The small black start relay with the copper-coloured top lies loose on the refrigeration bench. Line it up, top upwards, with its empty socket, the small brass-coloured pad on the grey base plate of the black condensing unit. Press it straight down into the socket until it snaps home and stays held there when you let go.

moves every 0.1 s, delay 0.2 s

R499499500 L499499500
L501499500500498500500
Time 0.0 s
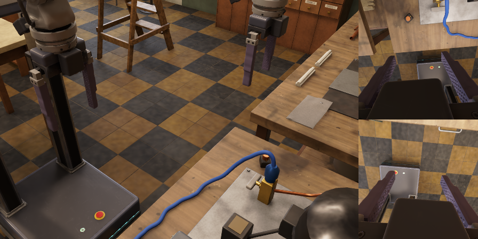C537 R451595374500600500437500422080e432532391 L545595413500600500437500422080e525532429

R500499501 L504499500500495500493
R500499501 L509499500499490499500
L513499500499486499492
L515499499499483498500
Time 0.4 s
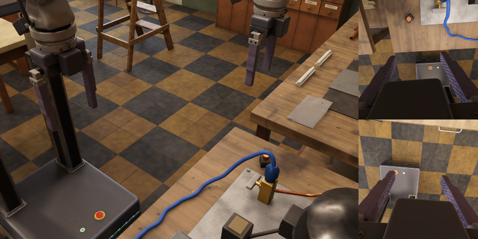C537 R451595374500600500437500422080e432532391 L546595413500600500441500419073e526532429

L515499499499482498496
L514499499500482499500
L515499499500483499496
L516499499500483498500
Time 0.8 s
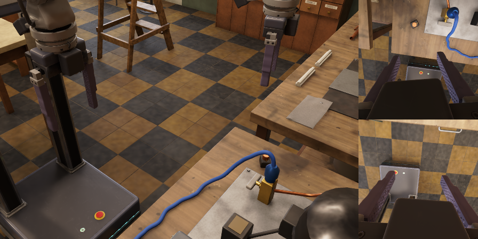C537 R451595374500600500437500422080e432532391 L552595413502600499462500408065e530532429

L516499500499483498500
L513499500499485499500
L510499500500488499500
L505499500500492499500
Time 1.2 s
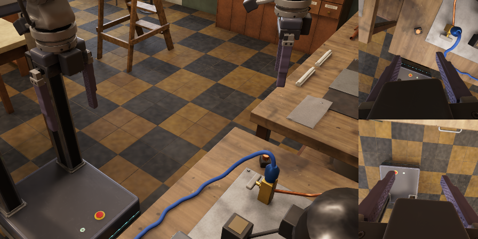C537 R451595374500600500437500422080e432532391 L558595412504600499485500401061e535532428

L502499500500497499497
hold
hold
L499499500500500500500
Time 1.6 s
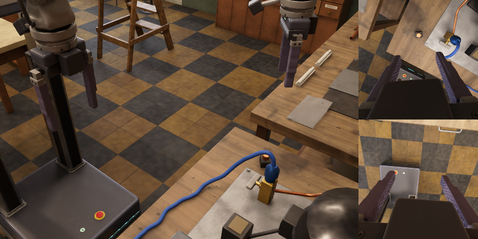C537 R451595374500600500437500422080e432532391 L561595412505600500494500400061e537532427

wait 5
L499499501
hold
hold
L499499501
R499500501 L499500501
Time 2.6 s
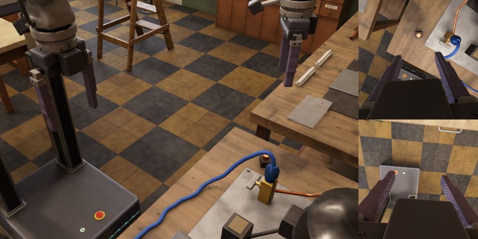C537 R451595374500600500437500422080e432532391 L561595412505600500494500400058e537532427

R499504501e500505500 L499504500e500505500
R499510500e500511500 L499510500e500511500
R500516500e500517500 L499516500e500517500
R500521500e500521500 L499521501e500521500
R500526501e500523500 L500525501e501523500
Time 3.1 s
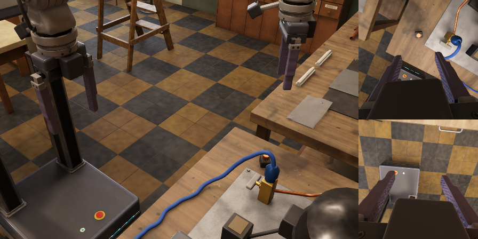C537 R450598374500600500437500422080e431534391 L560598412505600500494500400058e537534427

R499530501e500524500 L500529501e501524500
R499529501e500524500 L499529500e501524500
R499530500e500524500 L499530500e500524500
R499530500e500524500 L499529500e500524500
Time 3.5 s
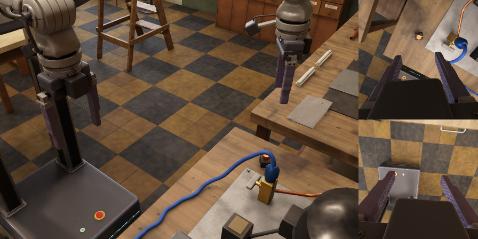C537 R451608374500600500437500422080e432544391 L561608412505600500494500400058e537544427

R500529500e500524500 L500529500e500524500
R500529500e500524500 L499528501e500524500
R500530501e500524500 L499530501e500524500
R499530501e499524500 L499530501e500524500
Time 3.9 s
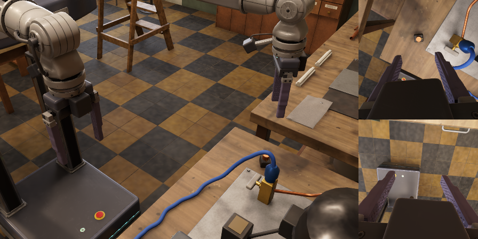C537 R451618374500600500437500422080e432554391 L561618412505600500494500400058e537554427

R499529501e500524500 L500529500e501524500
R499530500e500524500 L500530500e501524500
R499529500e500524500 L500529500e500524500
R499529500e500523500 L499529500e500523500
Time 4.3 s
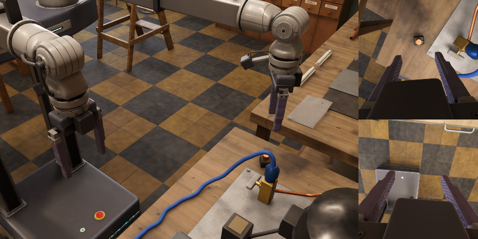C537 R451628374500600500437500422080e432564391 L560628412505600500494500400058e537564427

R500530501e500524500 L499529501e500524500
R500530501e500524500 L499529501e500524500
R500529500e500523500 L499529501e500523500
R499528500e500524500 L500528500e500524500
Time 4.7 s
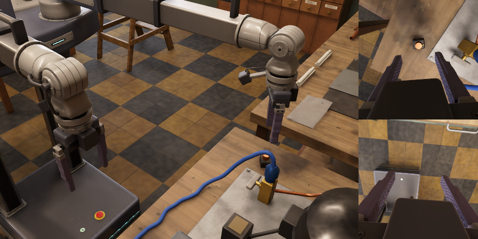C537 R451638374500600500437500422080e432574391 L560638412505600500494500400058e537574427

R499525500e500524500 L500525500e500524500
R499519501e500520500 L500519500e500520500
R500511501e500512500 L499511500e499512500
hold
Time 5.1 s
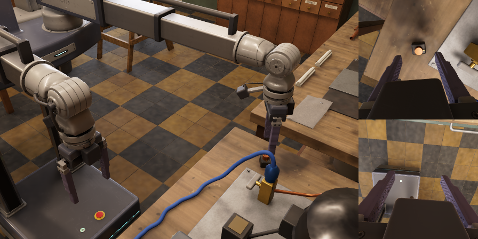C537 R451648374500600500437500422080e432584391 L561648412505600500494500400058e537584427

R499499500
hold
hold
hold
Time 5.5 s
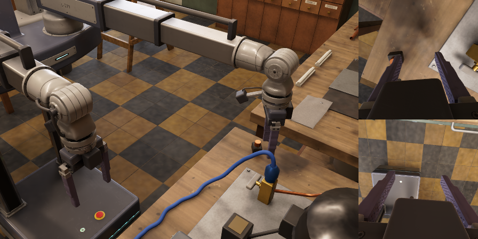C537 R450649374500600500437500422080e432587391 L560649412505600500494500400058e537587427

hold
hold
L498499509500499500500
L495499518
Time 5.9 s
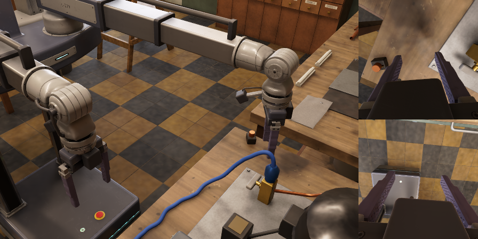C537 R450649374500600500437500422080e431587391 L560649412505600500494500400058e537587427

R500499501 L493499529500498500500
L491499535500497500500
L491499540500497500500
L490499540500497500500
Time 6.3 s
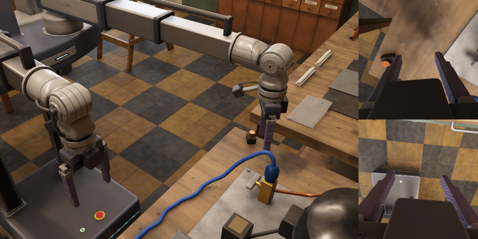C537 R451649374500600500437500422080e432587391 L559649420505600500496500400058e535587433

L492499533
L494499523500498500500
L497499513
hold
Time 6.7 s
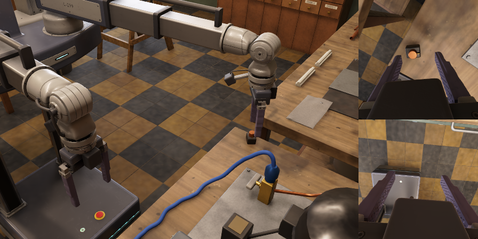C537 R451649375500600500437500422080e432587391 L556649434505600500499500400058e531587447

hold
hold
R499502500 L499502500
R499508500e500509500 L499508500e500509500
R500517500e500517500 L499517500e500517500
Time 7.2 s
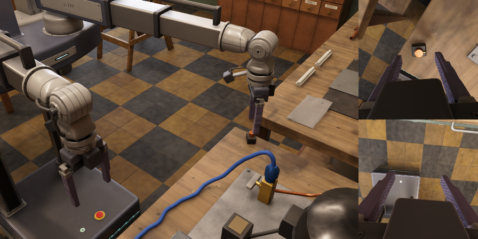C537 R451649374500600500437500422080e432587391 L555649436505600500500500400058e531587450

R500524500e500523500 L500524500e500523500
R500526500e500525500 L500526500e500525500
R499522500e500523500 L500522500e500523500
R499515501e500516500 L499515500e500516500
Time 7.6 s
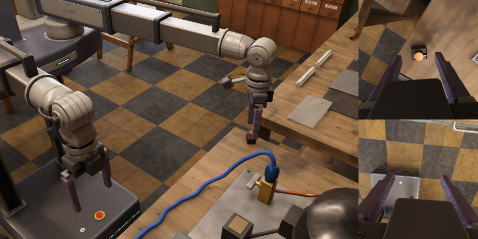C537 R451655374500600500437500422080e432593391 L555655436505600500500500400058e531593449

hold
hold
R500498500
hold
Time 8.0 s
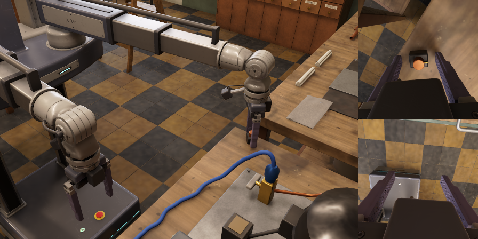C537 R451662375500600500437500422080e431600391 L555662436505600500500500400058e531600449

hold
L500499501500501500496
hold
L500499500500501500500
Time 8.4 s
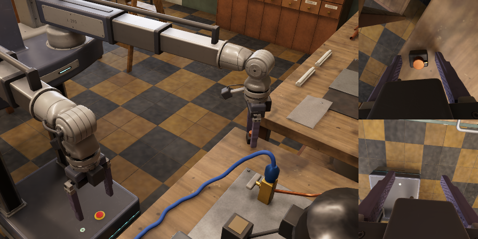C537 R451662374500600500437500422080e432599391 L555662436505600500500500400058e531599449

hold
L500499500500500500496
L500499501500500500496
L499499501500500500496
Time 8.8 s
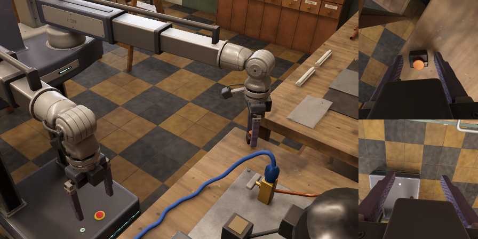C537 R451662374500600500437500422080e432599391 L555662436505600500499500400051e531599449

L499499500500500500496
L499499500500500500496
L500499500500500500496
L500499500500500500496
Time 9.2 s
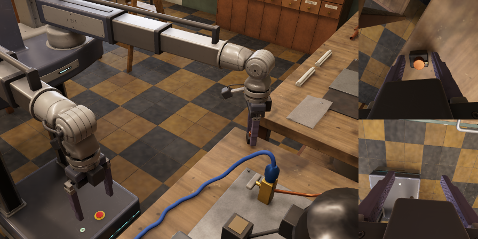C537 R451662374500600500437500422080e432599391 L555662436505600500499500400043e531599449

L500499500500500500496
L499499500500500500496
L499499500500500500496
L499499500500500500496
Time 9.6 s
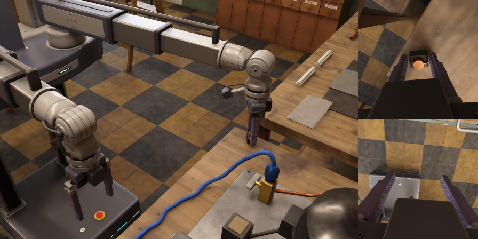C537 R451662374500600500437500422080e432599391 L555662436505600500499500400035e531599449

L500499501500500499496
L500499501500500499496
hold
L500499500500500500496
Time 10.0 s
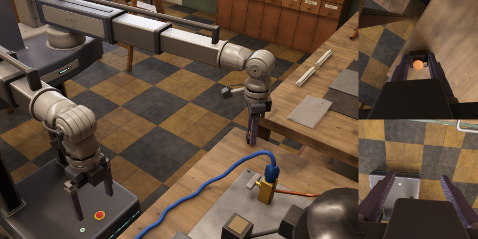C537 R451662374500600500437500422080e432599391 L555662436505600500499500400031e531599449

hold
hold
L499499500500500500505
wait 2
R499497500 L499497500
R499491500e500492500 L499491500e500492501
R499483500e500484500 L500483500e501484501
R500474501e500479500 L500474501e500479501
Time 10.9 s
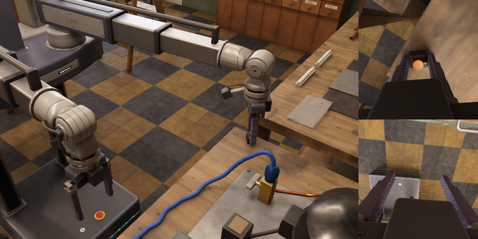C537 R451662374500600500437500422080e432599391 L555662436505600500499500400031e531599449

R500469501e500476500 L500468501e500476501
R500468500e500476500 L499468501e499476501
R499468500e500476500 L499468500e500476501
R499469500e500476500 L499469500e500476500
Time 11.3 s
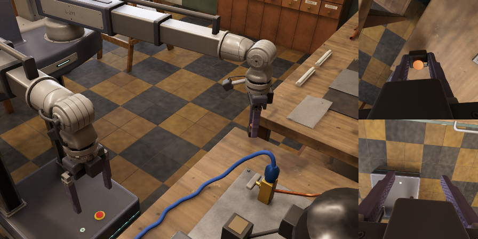C537 R451654375500600500437500422080e432591391 L555654436506600500499500400031e530591449

R499470500e500476500 L500470500e501476500
R500475500e500476500 L500475500e502476500
R500483500e500484500 L500483500e501484501
hold
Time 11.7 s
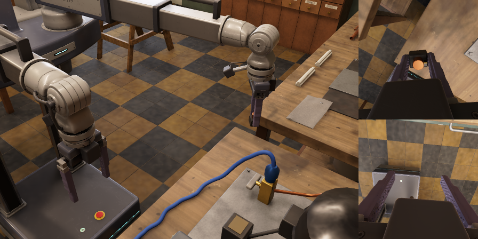C537 R451644374500600500437500422080e432581391 L555644436506600500499500400031e530581449

hold
hold
hold
L498498500
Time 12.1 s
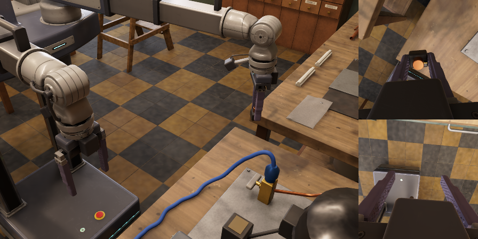C537 R451640374500600500437500422080e432577391 L556640436505600500499500400031e531577449

L493499496500502500500
L488499490499503500500
L481499484499505500500
L475499478500506500500
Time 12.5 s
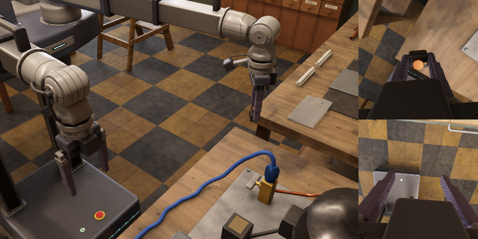C537 R451640374500600500437500422080e432577391 L554640435505600500497500400031e530577449

L468499471500508500500
L464499465500510500500
L463499461500511500500
L464499459500511500500
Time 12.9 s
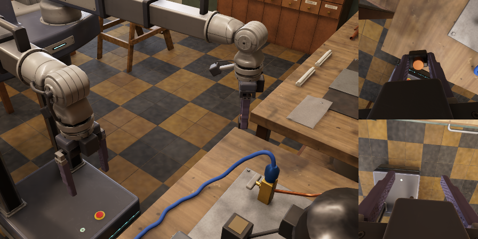C537 R451640374500600500437500422080e432577391 L543640426505600499488500401031e521577442

L467499457500510501500
L469499455499510501500
L474499452499510500500
L478499451499511500500
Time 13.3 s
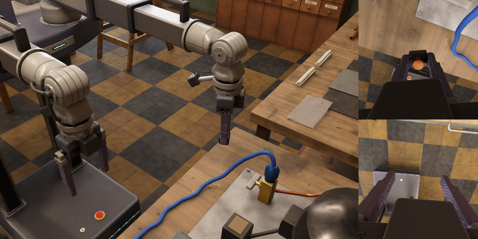C537 R451640374500600500437500422080e432577391 L529640409505600499474500404031e509577429

L484499449500511500500
L490499448500511500500
L498499447500510500500
L505499447499510500500
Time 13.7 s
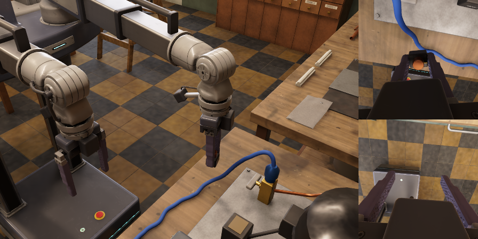C537 R451640374500600500437500422080e432577391 L521640389505600498459500409031e502577412

L512499449499510500500
L518499452500510500500
L521499458500509500500
L520499466500508500500
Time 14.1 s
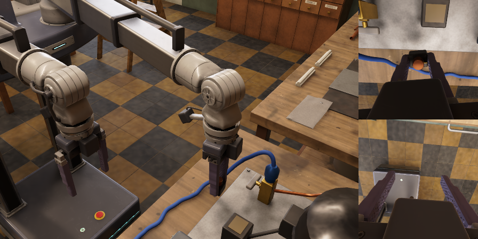C537 R451640374500600500437500422080e432577391 L523640368504600497447500415031e504577392

L516498477499506500500
L512498485499504500500
L507498493
L503498498500501500500
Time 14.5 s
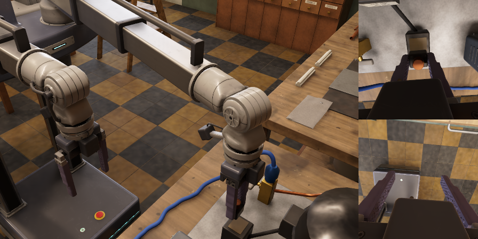C537 R451640374500600500437500422080e432577391 L530640354504600497438499421031e513577378

hold
hold
L501498501500500499509
L502498500
hold
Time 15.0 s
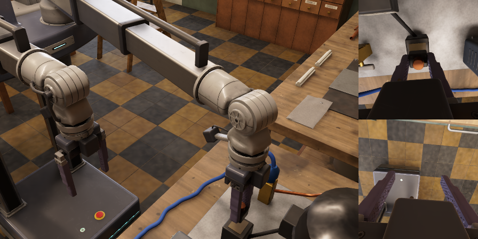C537 R451640374500600500437500422080e432577391 L532640353503600496437499422031e515577376

hold
hold
L500498501500499500509
hold
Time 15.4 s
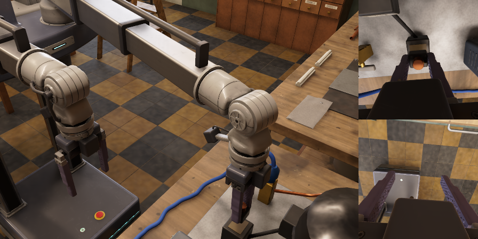C537 R451640374500600500437500422080e432577391 L532640353504600496437500422031e515577375

hold
hold
R499501501 L499501501
R499508501e500509500 L499507501e499509500
R499515501e500516500 L499515501e499516500
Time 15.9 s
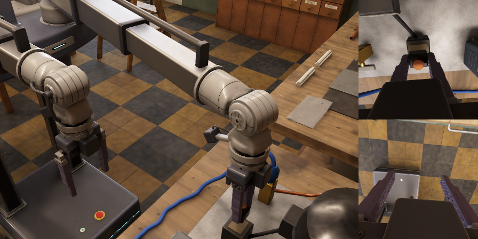C537 R451640374500600500437500422080e432577391 L532640353504600497438500422032e515577375

R500519501e500520500 L500519501e499520499
R500517501e500518500 L500516500e499518499
R500509501e500510500 L500508501e500510499
hold
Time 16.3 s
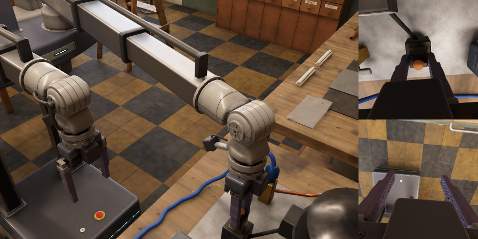C537 R451646374500600500437500422080e431583391 L532646353504600497438500422032e515583376

L499499501500500500509
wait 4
R500497500 L500497501
R500492500e500493500 L500491501e500493500
R500485501e500487500 L500485501e500487500
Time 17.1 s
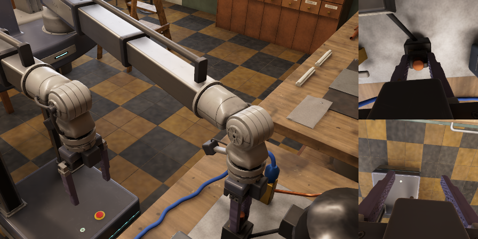C537 R450648374500600500437500422080e432585391 L532648353504600496438500422032e515585375

R499483502e500485500 L500482502e500485500
R499488501e500490500 L499488501e499490499
hold
hold
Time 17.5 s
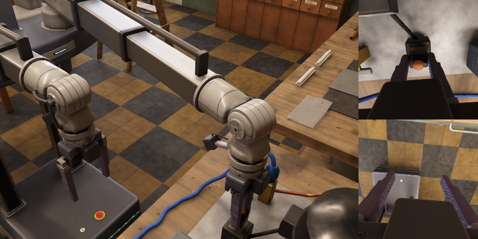C537 R451644374500600500437500422080e432581391 L532644353504600497438500422032e515581376

hold
hold
hold
R500502501e500503500 L500502501e500503500
R500508501e500510500 L500508501e500510500
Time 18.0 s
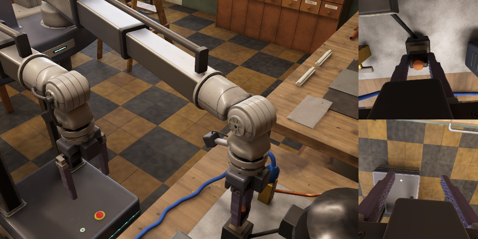C537 R451643374500600500437500422080e432580391 L532643353504600497438500422032e515580375

R500514501e500515500 L500514501e500515500
R499513501e500514500 L500513501e499514500
R499507501e500508500 L500507501e499508500
hold
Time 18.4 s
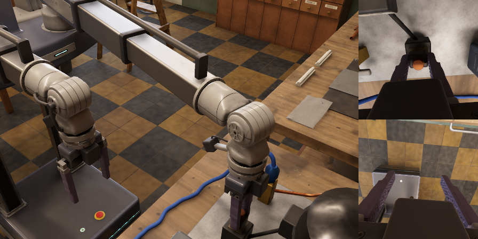C537 R451647374500600500437500422080e432583391 L532647353504600497438500422032e515583375

hold
hold
R500498500 L500498501
R500497500 L500497501
hold
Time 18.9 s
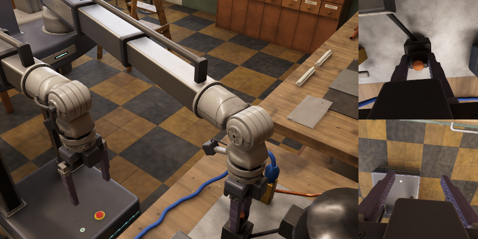C537 R450648374500600500437500422080e432585391 L532648353504600496438500422032e515585375

hold
hold
L500498502500500499526
hold
hold
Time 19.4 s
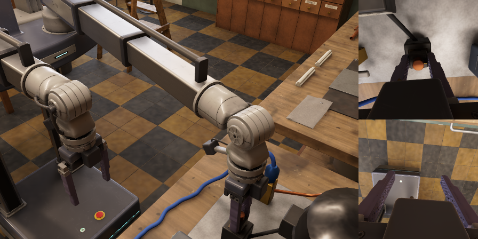C537 R451648374500600500437500422080e432585391 L532648353504600497438500422032e515585375

hold
hold
hold
R500499501 L499499500
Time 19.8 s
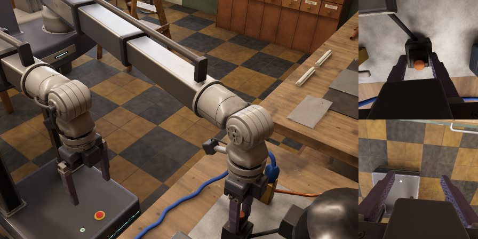C537 R451648374500600500437500422080e432585391 L533648353505600497438500422044e514585376

hold
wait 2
R499498501 L499497500
R499492501e500494500 L499492500e501494499
R499484501e500486500 L500484501e501486500
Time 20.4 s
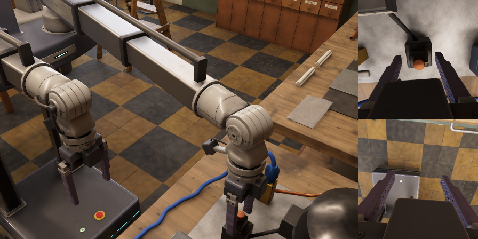C537 R451648374500600500437500422080e432585391 L532648353505600497438501422058e514585376

R500476501e500479500 L500476501e501479500
R500470501e500476500 L500470501e501476500
R500468500e500476500 L499467501e500476500
R499469500e500476500 L499469501e500476500
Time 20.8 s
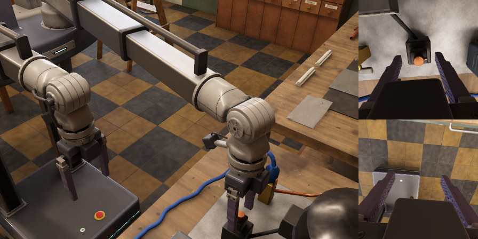C537 R450643374500600500437500422080e432580391 L532643353505600497438501422058e514580376

R499468501e500476500 L499468501e501476500
R500469501e500476500 L500469500e501476499
R500472501e500476500 L500472500e502476499
R500479501e500481500 L500479501e502481499
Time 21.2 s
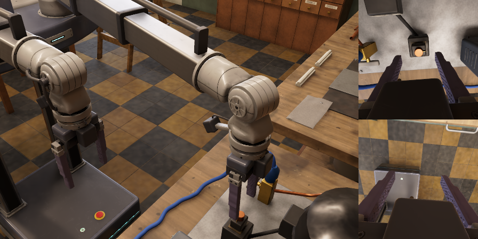C537 R450633374500600500437500422080e431570391 L532632353505600496438501422058e514570376

hold
hold
hold
hold
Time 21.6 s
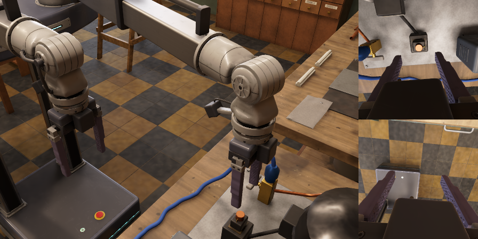C537 R451625374500600500437500422080e432562391 L532625353505600497438500422058e514562376

hold
hold
hold
hold
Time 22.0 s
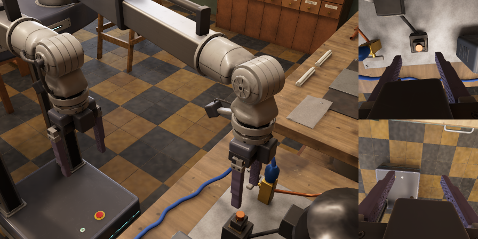C537 R451625374500600500437500422080e432562391 L532625353505600497438500422058e514562376

hold
hold
hold
hold
